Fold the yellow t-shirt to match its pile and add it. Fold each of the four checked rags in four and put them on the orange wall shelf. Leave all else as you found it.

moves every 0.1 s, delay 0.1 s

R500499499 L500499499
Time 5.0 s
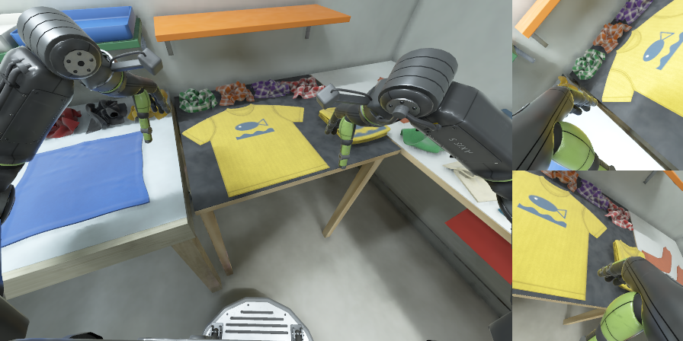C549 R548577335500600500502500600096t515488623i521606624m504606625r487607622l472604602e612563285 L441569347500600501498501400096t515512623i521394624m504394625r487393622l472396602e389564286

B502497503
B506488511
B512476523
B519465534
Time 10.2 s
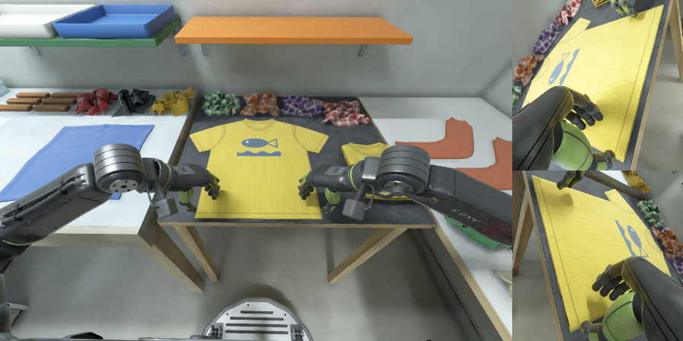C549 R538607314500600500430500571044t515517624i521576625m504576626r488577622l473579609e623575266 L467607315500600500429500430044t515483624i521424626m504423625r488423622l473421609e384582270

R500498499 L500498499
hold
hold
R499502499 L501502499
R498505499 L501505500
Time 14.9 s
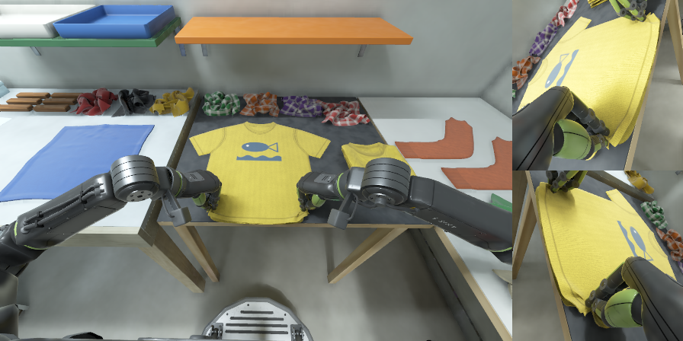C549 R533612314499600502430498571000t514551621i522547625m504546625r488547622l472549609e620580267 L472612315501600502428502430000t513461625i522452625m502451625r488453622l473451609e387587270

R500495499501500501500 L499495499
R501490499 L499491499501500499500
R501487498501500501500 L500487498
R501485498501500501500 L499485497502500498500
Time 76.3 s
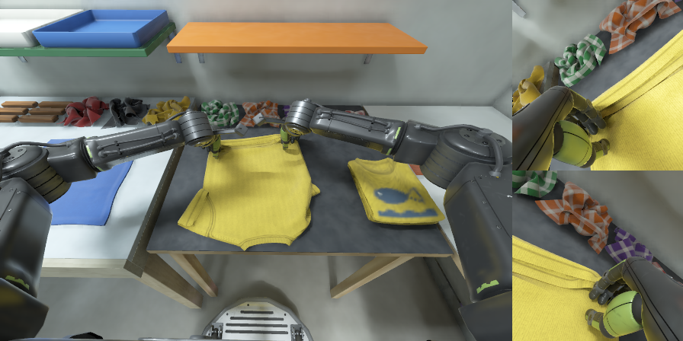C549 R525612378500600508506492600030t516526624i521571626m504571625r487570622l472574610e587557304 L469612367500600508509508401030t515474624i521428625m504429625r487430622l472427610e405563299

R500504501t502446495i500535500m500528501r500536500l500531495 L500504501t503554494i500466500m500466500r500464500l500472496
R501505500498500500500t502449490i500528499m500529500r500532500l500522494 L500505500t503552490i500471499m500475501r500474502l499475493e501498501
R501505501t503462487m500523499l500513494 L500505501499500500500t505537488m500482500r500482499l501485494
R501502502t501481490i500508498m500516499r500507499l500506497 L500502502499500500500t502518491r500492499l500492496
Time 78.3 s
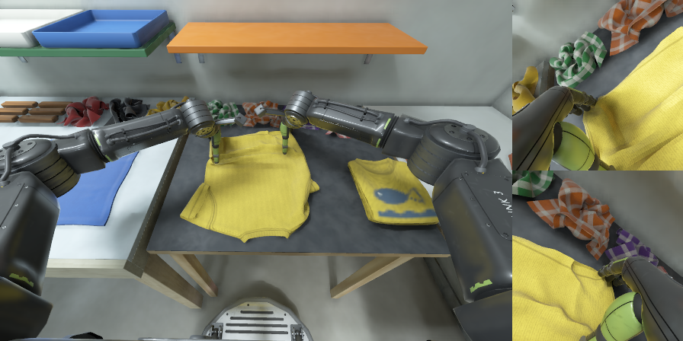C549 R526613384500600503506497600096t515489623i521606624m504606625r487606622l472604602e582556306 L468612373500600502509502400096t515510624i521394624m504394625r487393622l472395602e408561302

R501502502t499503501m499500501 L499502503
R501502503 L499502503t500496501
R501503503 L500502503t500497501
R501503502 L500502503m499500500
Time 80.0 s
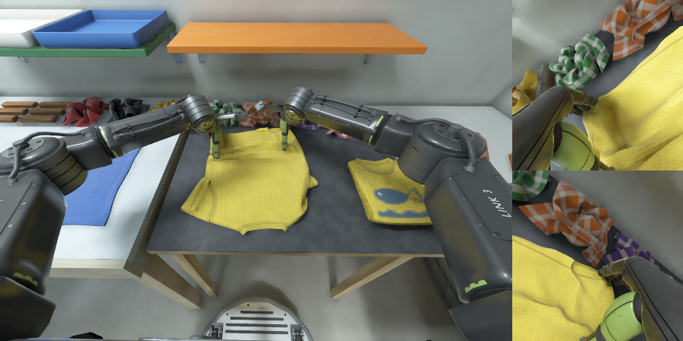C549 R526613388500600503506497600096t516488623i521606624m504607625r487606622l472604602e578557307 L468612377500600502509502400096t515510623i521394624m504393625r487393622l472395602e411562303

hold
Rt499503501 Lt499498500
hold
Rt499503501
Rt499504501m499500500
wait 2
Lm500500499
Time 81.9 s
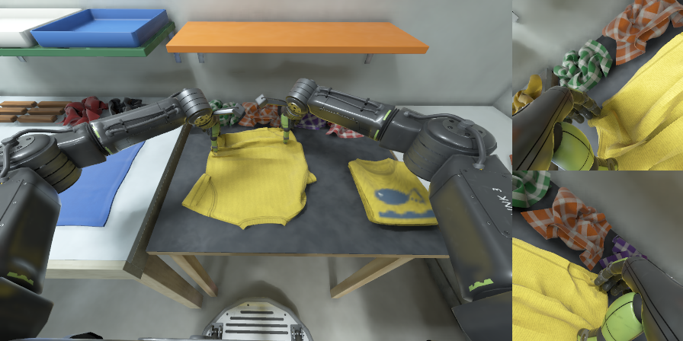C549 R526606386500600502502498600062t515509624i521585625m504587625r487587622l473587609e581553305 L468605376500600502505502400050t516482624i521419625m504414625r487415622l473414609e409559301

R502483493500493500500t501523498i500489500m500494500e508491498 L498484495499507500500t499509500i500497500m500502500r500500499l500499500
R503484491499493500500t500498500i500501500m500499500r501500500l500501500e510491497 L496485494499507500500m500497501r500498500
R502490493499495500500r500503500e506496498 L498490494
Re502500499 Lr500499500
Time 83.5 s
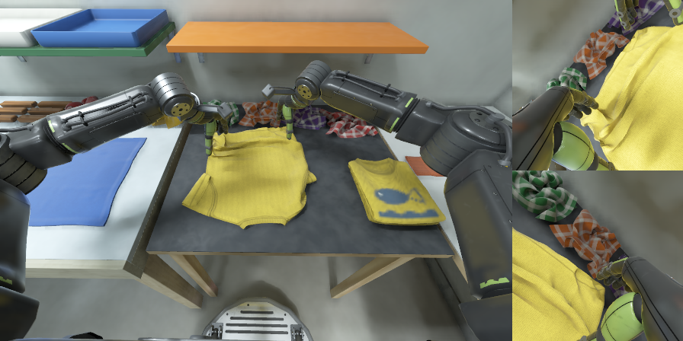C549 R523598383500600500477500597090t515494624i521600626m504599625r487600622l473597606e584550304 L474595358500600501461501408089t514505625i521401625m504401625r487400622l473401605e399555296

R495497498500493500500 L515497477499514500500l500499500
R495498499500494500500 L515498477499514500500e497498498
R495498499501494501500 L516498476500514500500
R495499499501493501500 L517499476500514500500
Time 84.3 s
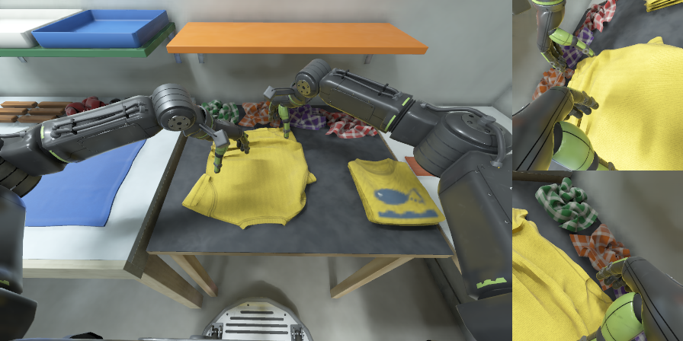C549 R519598383500600500458500591090t515494624i521600626m504599625r487600622l473597606e582552305 L487596339500600500429500430089t514505625i521401625m504401625r487400622l473401605e399556296

R494499498500492500500 L524505473500514500500
R494499499500492500500 L525506473500514500500
R494499499500493500500 L525506474500513500500e514501509
R495499498500495501500 L521505478500511500500
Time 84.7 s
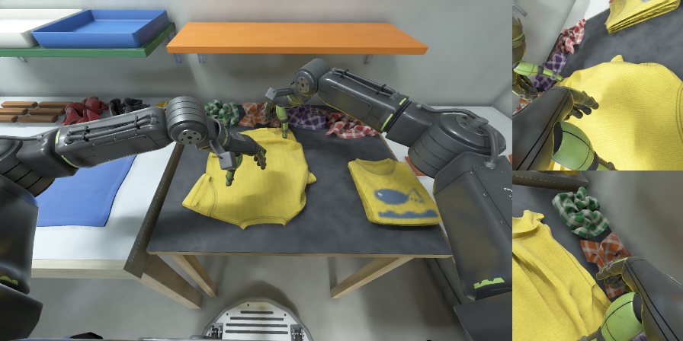C549 R516598383500600500448500585090t515494624i521600626m504599625r487600622l473597606e580553306 L497598328500600500416500446089t514505625i521401625m504401625r487400622l473401605e404558299

R497498498501496500500 L515504484500508500500
hold
R499499499500499500500 L502500497
hold
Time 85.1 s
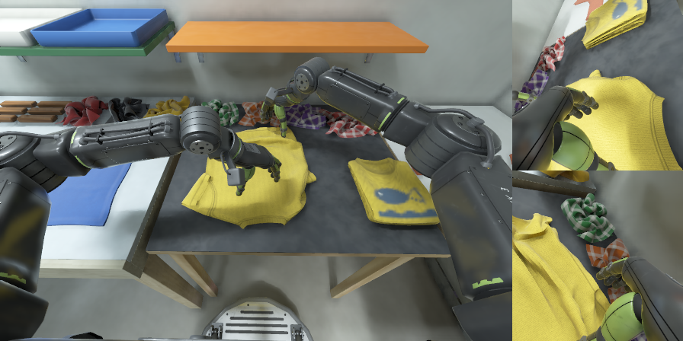C549 R515597383500600500444500583090t515494624i521600626m504599625r487600622l473597606e579553306 L503599323500600500411500454089t515505625i521401625m504401625r487400622l473401605e406558300

R500499499
hold
R502498498 L501499499 B500500501
R504499498500501500500 L502499499500501500500 B501500503
R506499498e504496499 L504499498 B501500505
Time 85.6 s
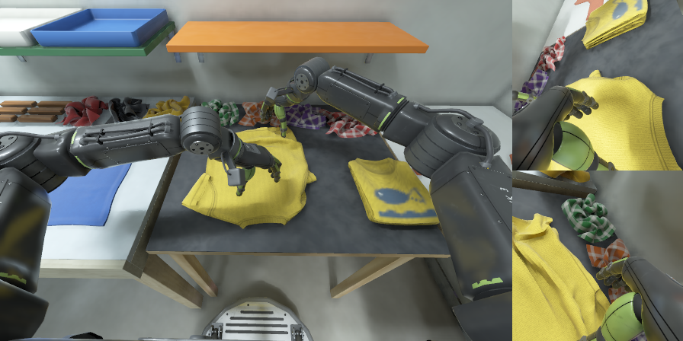C549 R515597383500600500444500583090t515494624i521600626m504599625r487600622l473597606e580553306 L503599323500600500411500454089t515505625i521401625m504401625r487400622l473401605e406558300

R508499497500502500500 L506499498500501500500 B501500507
R511498496 L507499497500502500500 B501500509
R512498495500502500500 L508498496500502500500 B502501511
R514499495500503500500 L509499496500502500500 B503501512
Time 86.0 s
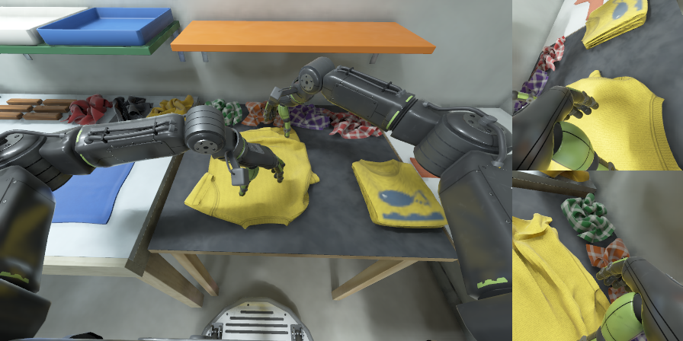C549 R520597382500600500446500584090t515494624i521600626m504599625r487600622l473597606e584552304 L506599322500600500410500457089t515505625i521401625m504401625r487400622l473401605e409558302

R515499495500503500500 L509499497500503500500 B503500513
R518500494500503500500 L511500496500503500500 B503500515
R520499492500503500500 L513499495500503500500 B503501517
R520499491500503500500 L513499493500504500500 B503501519
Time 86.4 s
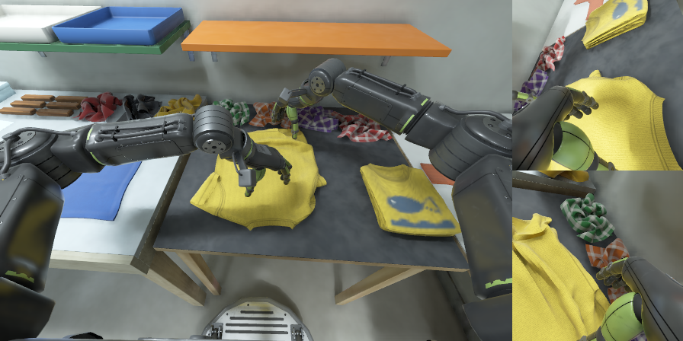C549 R526597380500600500450500586090t515494624i521600626m504599625r487600622l473597606e590552302 L510599321500600500408500460089t515505625i521401625m504401625r487400622l473401605e412558303

R520499491500504500500 L512499494500504500500 B503500520
R522499491500504500500 L514499493500504500500 B504500521
R524498490500504500500 L515499493500504500500 B504501521
R525499490500505500500 L515499493500505499500 B504501522
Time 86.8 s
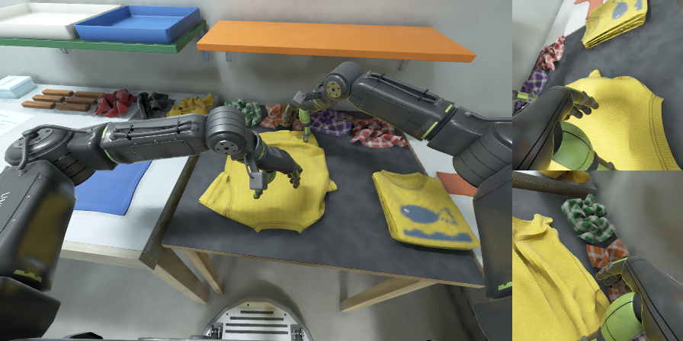C549 R535597376500600500454500589090t515494624i521600626m504599625r487600622l473597606e598552298 L516599318500600500406499466089t515505625i521401625m504401625r487400622l473401605e418558306

R524499489500505500500 L515499492500505499500 B504501523
R524498487499504500500e518495487 L515499491501504500500 B505501524
R525498487499504499500e518495485 L516499491501504500500 B505501524
R525498487500505499500 L516499491500505500500 B504501525
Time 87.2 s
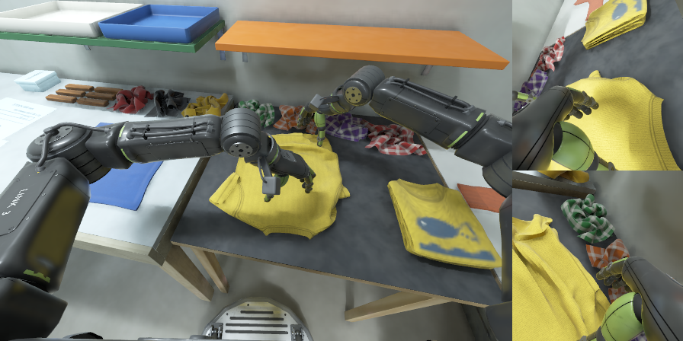C549 R548597371500600500462500592090t515494624i521600626m504599625r487600622l473597606e608551290 L524599315500600500404500473089t515505625i521401625m504401625r487400622l473401605e425559308

R524500486500505500500 L515500490500505500500 B504501525
R524499485500505500500 L514499489500505500500 B504500524
R523498485500505500500 L514499490500505500500 B505500524
R523499486500505500500 L515499490500505499500 B505501524
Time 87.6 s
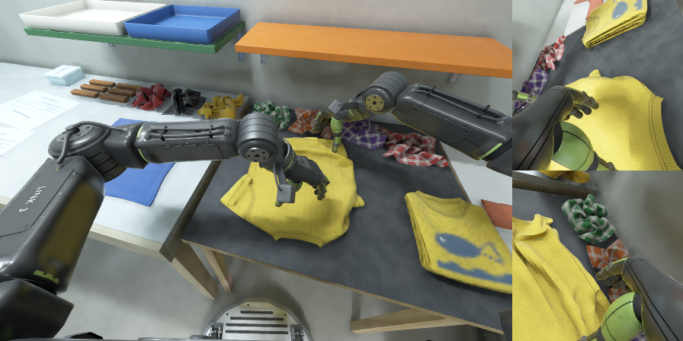C549 R557598366500600500468500595090t515494624i521600626m504599625r487600622l473597606e615552284 L529600311500600500402500479089t514505625i521401625m504401625r487400622l473401605e431559309

R522499486500504500500 L514499490500504499500 B504501523
R520498486500504499500 L512499491500504500500 B504501522
R520498484500504499500 L512498490500504500500 B504501521
R519499485499504500500 L512498490500504500500 B504501520
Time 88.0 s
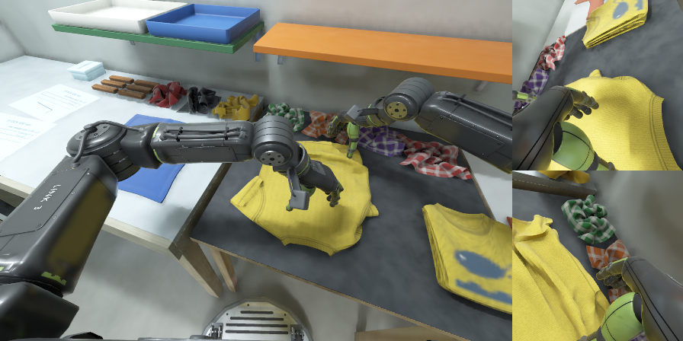C549 R568598359500600501475500597090t515494624i521600626m504599625r487600622l473597606e621552275 L536600307500600500401500487089t515505625i521401625m504401625r487400622l473401605e437560311

R517499487499504500500 L511499491500504500500 B503500519
R516498488500503500500 L509499491500504500500 B503500519
R515499487500503500500 L508499491500503499500 B503500517
R513499488500503500500 L508499492500503499500 B503501515
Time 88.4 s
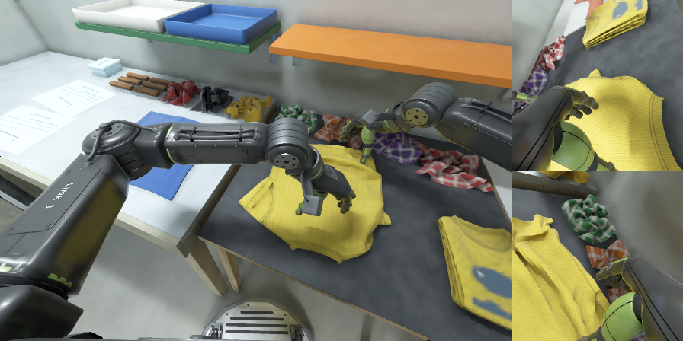C549 R575598354500600500480500598090t515494624i521600626m504599625r487600622l473597606e625552268 L541600304500600500400500492089t515505625i521401625m504401625r487400622l473401605e442560311

R511499490500503500500 L507499493500503500500 B503501513
R509498491 L506499494500502500500e507495501 B502500512
R508498492500502500500 L504499495500502500500e506495501 B502500510
R507498493e503496493 L504499494e506500500 B501500509
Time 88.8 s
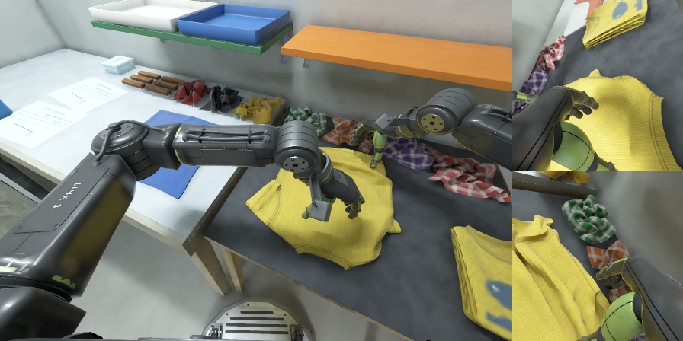C549 R579598351499600500483500599090t515494624i521600626m504599625r487600622l473597606e628552263 L544600302500600500400500495089t514505625i521401625m504401625r487400622l473401605e445558311

R505498494500501499500 L503499495 B501500507
R502498496500501499500 L501498497501501499500 B501500505
R501500497 L500499498
L499499499500500500500
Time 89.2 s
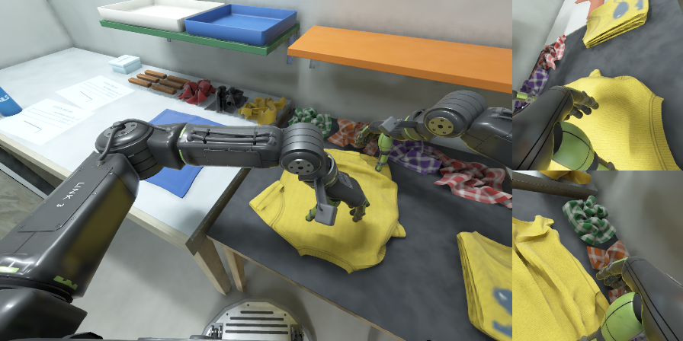C549 R582598349500600500485500599090t515494624i521600626m504599625r487600622l473597606e629551261 L545600300500600500400500497089t514505625i521401625m504401625r487400622l473401605e446559311

hold
hold
hold
R498500500501497499500t500505500i500497500m500496500r500498500l500495503 L499500499500502500500
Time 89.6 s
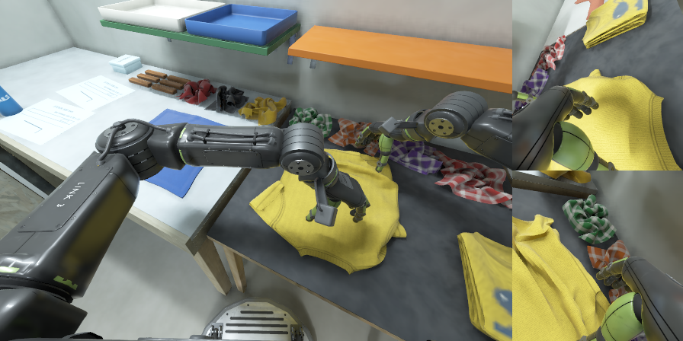C549 R582598349500600500485500599090t515494624i521600626m504599625r487600622l473597606e629551261 L545600300500600500400500497089t515505625i521401625m504401625r487400622l473401605e446559311

R496503502501494498500t500506500i500491500m500494500r500491500 L500502499500504500500
R495505504501490497500t500506500i500496500 L500504498500506499500
R494506505502487497500t500505500i500497499m500495500r500496500 L500506498500507499500
R493507505502486497500t500504501i500499500m500499501r500498500 L500506498500508499500
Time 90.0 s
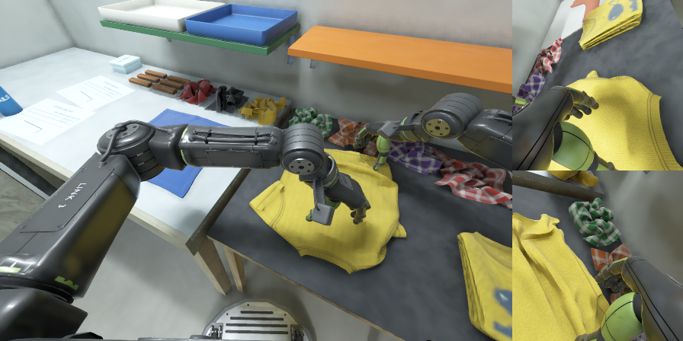C549 R581600351503600502474499597078t515501624i521593626m504593625r487592622l473592608e628552262 L545601300500600500400500504089t515505625i521401625m504401625r487400622l473401605e446561311

R493507505502486497500t500512500i500494500m500497500 L501505498500508499500
R494506506502486496500t500501500i500498500m500499500 L501505498500508499500
R495506506503486496500 L500506498500508499500
R495506506503486497500 L500505497500508499500
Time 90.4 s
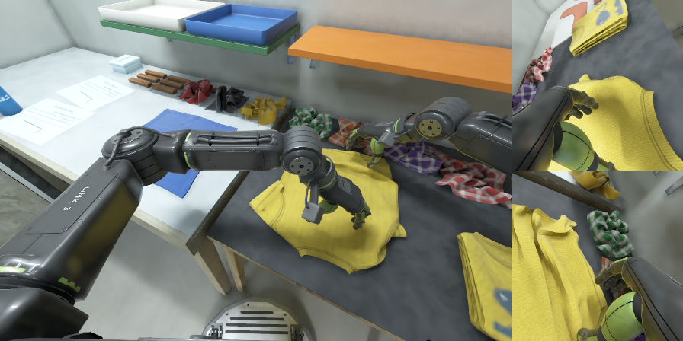C549 R578604354508599506452498588069t515506625i521590625m504591625r487591622l473592608e627553265 L546605299502600500402502517089t515505625i521401625m504401625r487400622l473401605e447564311

R495506507502486497500 L500505497500507500500
R496505509502486497500 L500505497500506500500
R496505509503486498500 L499505498500506500500
R496505509503486498500 L499504498500506500500
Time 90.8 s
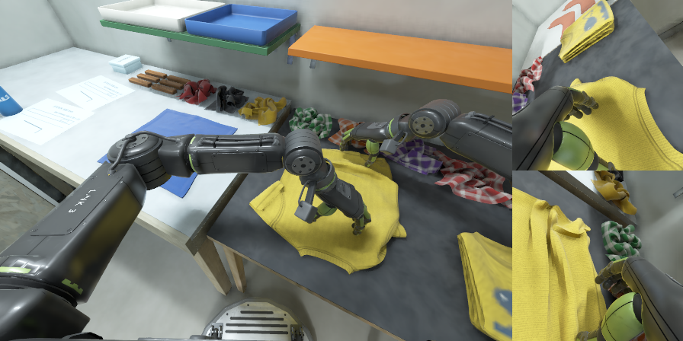C549 R577607357510599511436498577071t515504624i521590625m504591625r487591622l473592608e625555269 L546607299502600499403502526089t515505625i521401625m504401625r487400622l473401605e448566310

R496505509503486498500 L499504497500506500500
R496505507503486498500 L499504498500506500500
R498505505502487498500 L499504499500505500500
R498505503501491498500e496501506 L500504499500503500500
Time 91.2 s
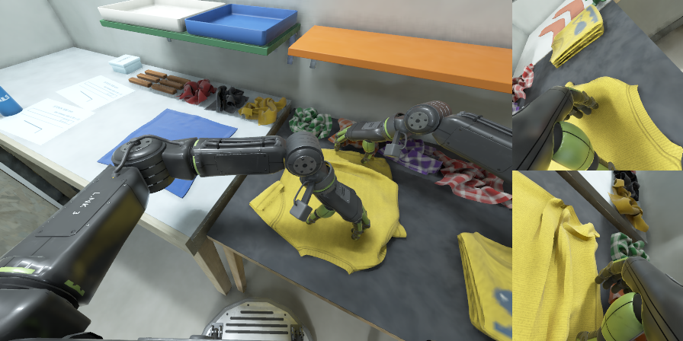C549 R576609361510598517422498562071t515504624i521590625m504591625r487591622l473592608e623557272 L546609298502600499406502534089t514505625i521401625m504401625r487400622l473401605e449568310

R499505502501495499500 L499505498
R499504501 L499505499
R499505500500498500500 L499504499
R499504499 L499503499
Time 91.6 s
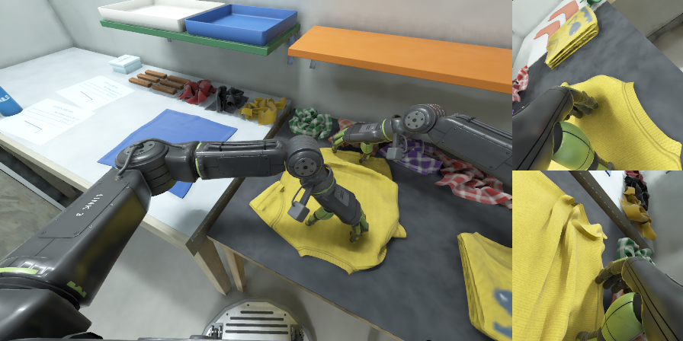C549 R575612363510598518417498556071t515504624i521590625m504591625r487591622l473592608e622558273 L546612298501600499407502536089t514505625i521401625m504401625r487400622l473401605e449569309

R499503499 L499502499t501501500r500503500l500501501
Lt501496501i500503501m500501500r500506500l500504502
Lt501491502i500505501m500503500
Lt501489502i500506501
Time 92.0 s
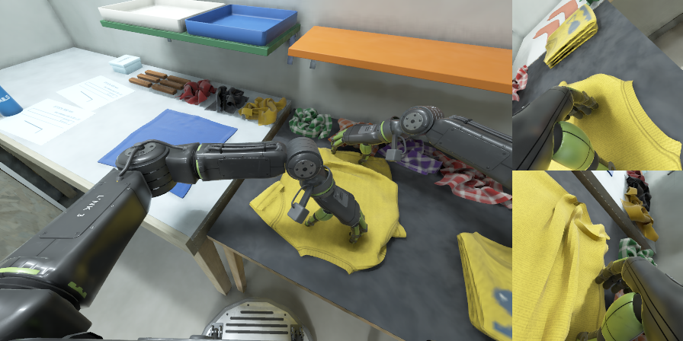C549 R575613363510598518417498555072t515503624i521590625m504591625r487591622l473592608e622559274 L546612298501600499407502536087t515504625i521403626m504402625r487405622l473404607e449570310

Lt500490502
Ll500501500
Lt500498500i500500499
L499501498i500499500
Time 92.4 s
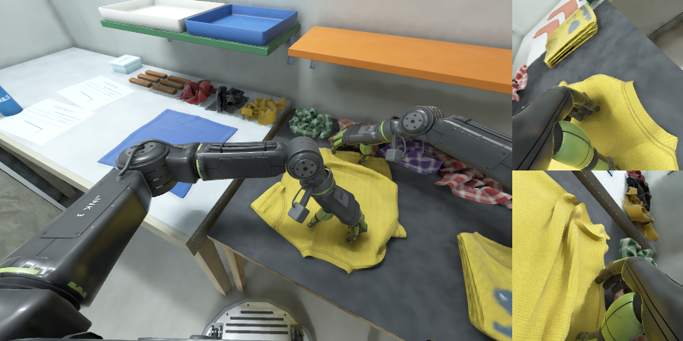C549 R576613363510598518417498555072t515503624i521590625m504591625r487591622l473592608e622559274 L546612298501600499407501536078t515498627i521407627m504404625r487406622l473406607e450569310

L498501496t500501500
L497501492t501501499i500499500r500501500l499498499
L495501490t501502499i500499499
Rt500499500 L494501488
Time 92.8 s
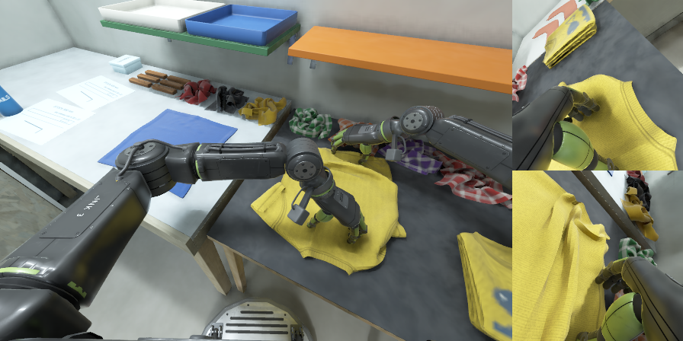C549 R575613363510598518417498555072t515503624i521590625m504591625r487591622l473592608e622559274 L546612296501600500407501536081t513500626i521406626m504404625r487407622l473409609e449570310

L495501488t501502500r500502500l499497499
L495500489l499498499e496498501
Ri501500501 L495500489t502500500
L495501488t502500500
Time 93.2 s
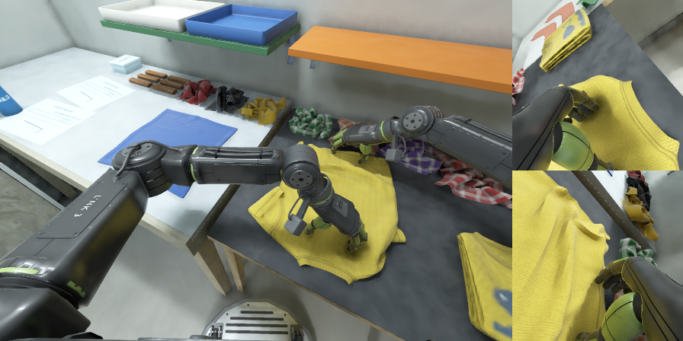C549 R575612363510598518417498555073t515503624i521590625m504591625r487591622l473592608e622558274 L544612291501600499407502536084t513503625i521405625m504404625r487408622l473411609e447569310

L495500488
L494500488
Rt500501500 L494500489t501500500
L495500490
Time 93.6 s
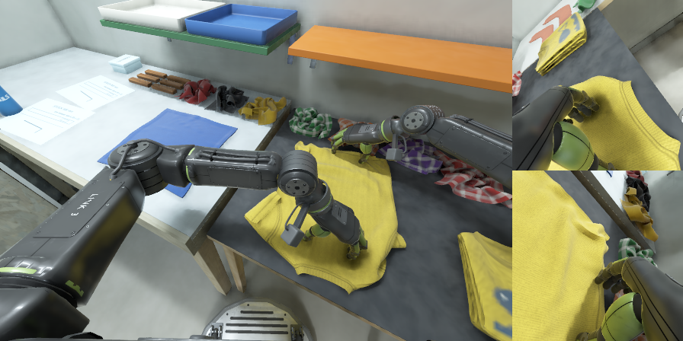C549 R575612363509598519417498555073t515503624i521590626m504591625r487591622l473592608e622558274 L542612287501600499407502536084t514504625i521405625m504404625r487408622l473411609e445569310

Ri500500499 L497500492
L498500495
hold
hold
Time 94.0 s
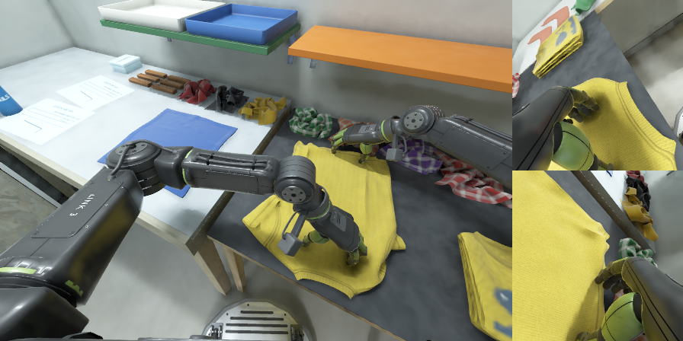C549 R575612363510598519417498555072t515503624i521590625m504591625r487591622l473592608e622558274 L541612285501600499407502536085t514504625i521405625m504404625r487408622l473411609e445569310

hold
R499497498501499499500 L499496498
R498493498502499498500 L498492499
R498489498503500498500 L498490499
R498489498503501498500 L499490499t500502500i500496500m500497500r500492500l499490496
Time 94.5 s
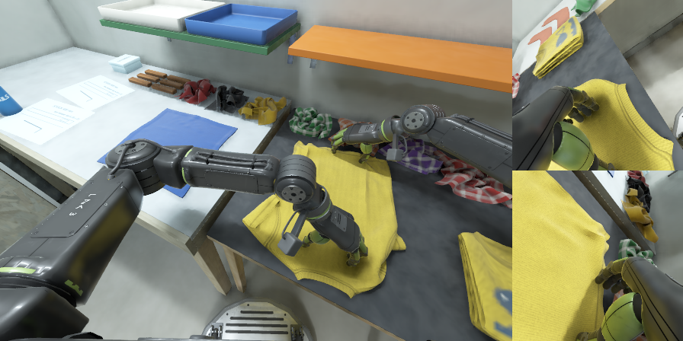C549 R575611363511597520416498555072t515503624i521590625m504591625r487591622l473592608e622557273 L541610285501600499407502536085t515504625i521405625m504404625r487408622l473411609e445568310

R499492499 L499493499
R499496499 Ll499491496
Lr500498500
hold
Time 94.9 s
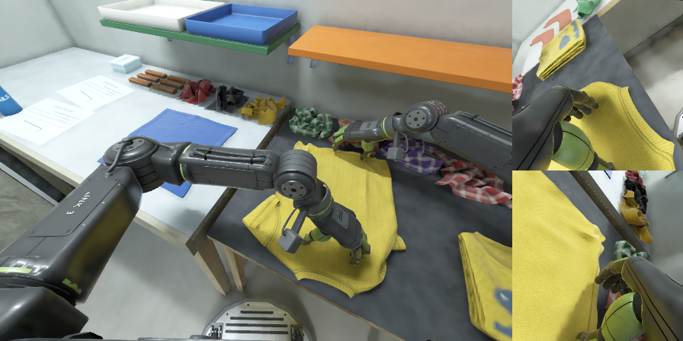C549 R575609362513597522417498555072t515503624i521590625m504591625r487591622l473592608e623557272 L541608285501600499407502536090t515506625i521400625m504401625r487400622l472404606e445567310

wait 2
R498498499
L498499500
hold
L499499499
hold
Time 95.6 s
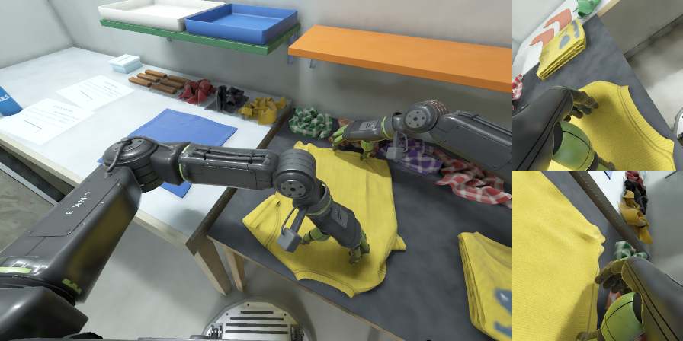C549 R575609362513597522417498555072t515503624i521590625m504591625r487591622l473592608e622557272 L541608285501600499407502536090t515506625i521400625m504401625r487400622l472404606e445567310

hold
R496495500501501499500t500512500i500487500m500488500r500489500l500485501 L496494502t500490500i500512500m500512500r500512500l500512503
R493492501501501498500 L493489505501500500500l500512503
R489491502501502498500t500512500i500487500m500488500r500489499l500487500 L488488508501500501500t500491499i500511500m500512500r500511500l500513502
R486493503501503498500t500510500i500495500m500490500r500489500l500496500 L484490511501499502500t500493499i500511500m500512500r500512500l499506499
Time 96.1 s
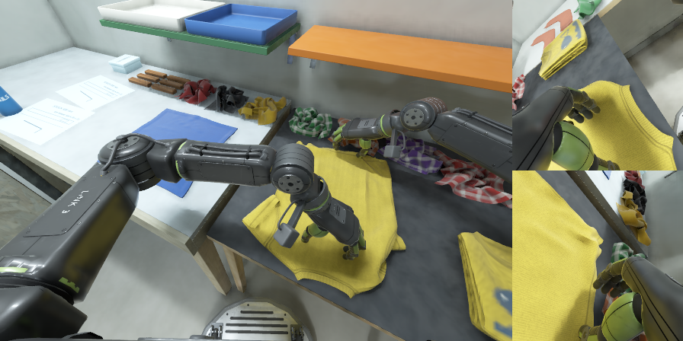C549 R572606363515596523418499557046t515516624i521576625m504578625r487579622l473576609e622556274 L537605288500600500407500536066t515495625i521413626m504414626r487413622l473419611e442565310

R483495504501502498500i500495500m500495500r500495500l500497500e494496509 L482494513501498502500t500491500i500512500m500512500r500512500
R483497505t500502500i500496500m500495500r500495500e492495512 L481497513500497502500t500489500i500511500m500512500r500512500l500506499
R482498507t500499500i499500500m500499500 L481499512500497502500t500489500i500511500m500506500l500503500
R482499507500501500500t500506499i500497500m500497500 L480500513501497502500t500490500i500506500m500506500r500505500l500504500
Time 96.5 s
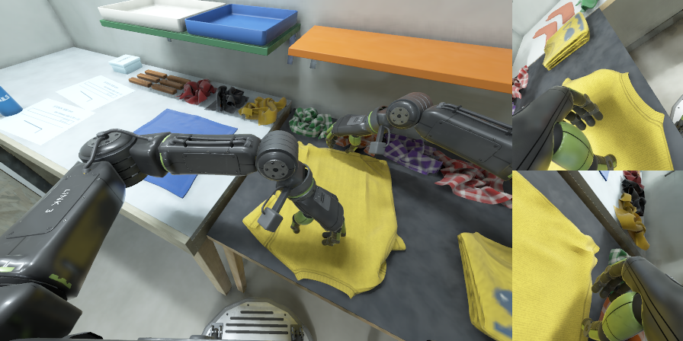C549 R566605366517596524419500558037t515520624i521572625m504572625r487573622l473574609e619554278 L530604293498600500405498532043t515484625i521426626m504427626r487426622l473425610e435563310

R481498507t500502500i500499500m500499500 L479499514501497502500t500501500i500502500m500502500r500504500l500503500
R480498508t500507499i500496500m500498500 L478499514501496502500t501492499i500506499m500506499
R478498509500501500500t500499500i500500501m500501500 L478499514500496502500t500495500i500501500m500502500
R477498510i500501500m500501500 L477500514500497502500t501489498i500505499m500503499e481493496
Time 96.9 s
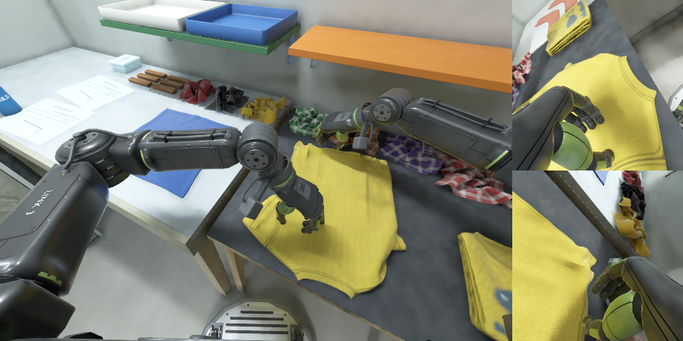C549 R556605370517596523420500559031t515525624i521571626m504571625r487572622l473574609e614555284 L520604300495600501404495527029t515476624i521432625m504432625r487430622l472428610e427563308

R476498510i500501500m500501500 L476500515501497502500t500499500i500498500m500499500e480494495
R476499511501501500500 L475499515501497502500
R475499512 L474500515501497502500
R474499512 L474500515501497502500
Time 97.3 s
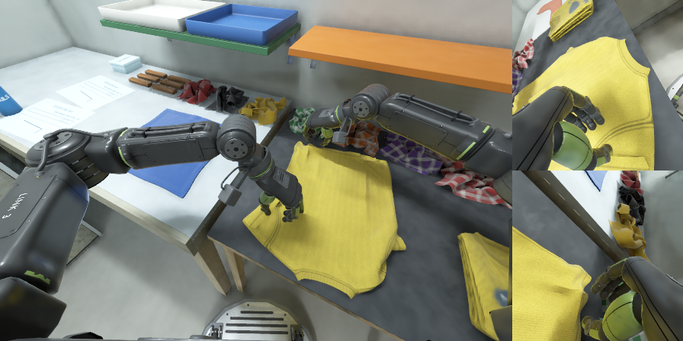C549 R546605376518596523420500560034t515523624i521571625m504572625r487572622l473574609e606555291 L510604307492600502403491522029t515475624i521431625m504431625r487430622l472428610e418561306

R478498510 L478500513500497502500
R483498507 L483500509
R491498503 L491499504500499501500
hold
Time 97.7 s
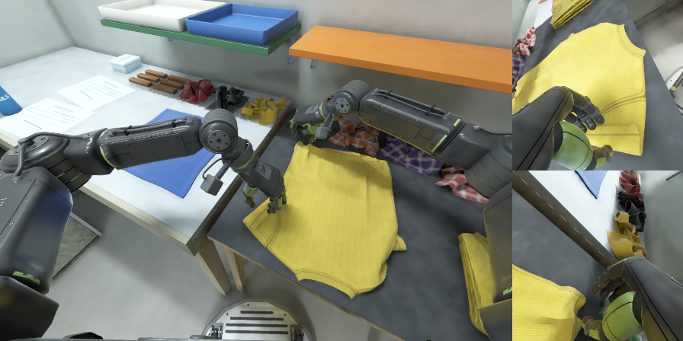C549 R540605378518596523420500560034t515523624i521571625m504572625r487572622l473574609e601555295 L504605310490600501402490520030t515476624i521431625m504431625r487430622l472428610e413561303

R501499499500501500500
hold
hold
R498499498500498501500t500503500i500496500m500496500r500496500l500496500 L499500498500503499500t500497500i500503500m500503500r500503500l500503500
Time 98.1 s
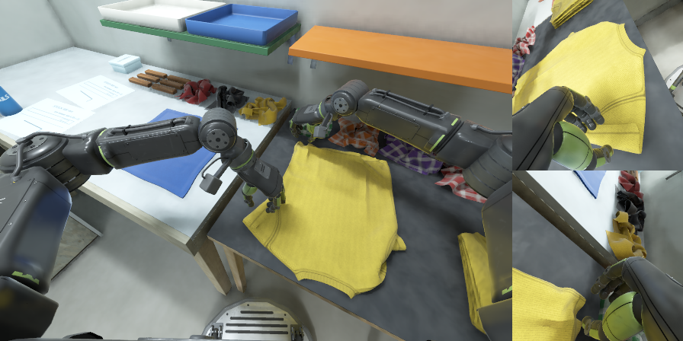C549 R541605378518596523420500561033t515523624i521571625m504571625r487572622l473574609e601555295 L504605311490599502403490520030t515476624i521431625m504431625r487430622l472428610e413561303

R497500498500497501500t501508499i500495499m500498499 L499501496500506498500t500493499m500501500
R496502497500496502500t500503500i500497500m500497500 L499501493499509497500t500498500m500502500
R494503497499495503500t500509498i500495499m500497499 L499502492498511497500t501491498i500504499m500502499
R495503497499494503500t499498501i500500501m500499501l500499500 L498503492498512497500t500502500i500499500m500499500
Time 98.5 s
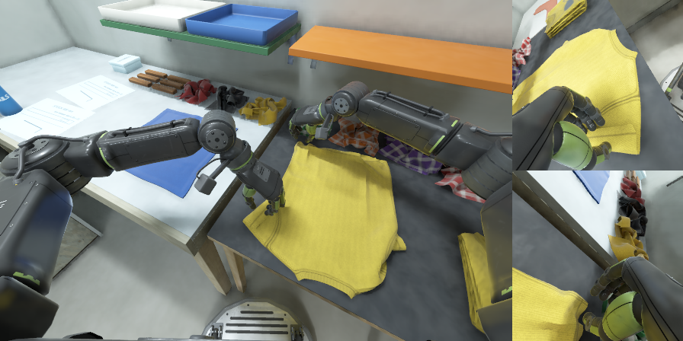C549 R539606378514596523417498556024t515529623i521566625m504568625r487568622l473570609e601557295 L504605308494600501405494532022t515471624i521434625m504433625r487433622l472430610e412563303

R496503497499494502500t500506499i500496499m500499500 L498503493498513496500t500494499i500503500m500501500
R497503497499494502500t500496501i500502500 L499503493499513496500t499505502i500499501m500500501
R496503498499494503500i500502500 L499503494499513496500t500503501
R497503498499495503500 L499503495498513496500
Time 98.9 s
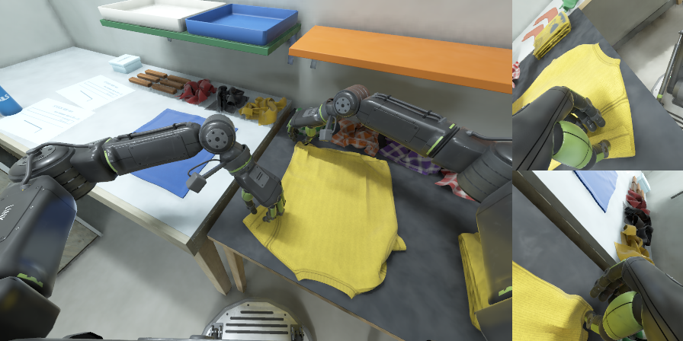C549 R537608377508597523413496548023t515529624i521566625m504567625r487568622l473570609e600559295 L504607306499600500413499550022t515471624i521435625m504434625r487433622l472431610e413567302

R498503498499495503500 L499504497498512497500i500499500
R499504498499496502500 L499504498499509498500t500501500
R500504499499497501500 L500503498499506498500
R499503499 L499504499e502499501
